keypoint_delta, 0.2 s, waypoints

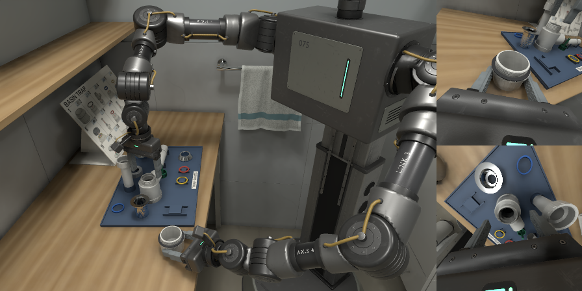R -243 610 807, 0 100 0, -91 0 41, 84. L -133 708 594, -81 32 49, 51 0 86, 65. Base. Camera 729, -1 54 84, 100 2 0

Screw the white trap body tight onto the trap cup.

R500500500 L501500500494500492505500509 B500500500
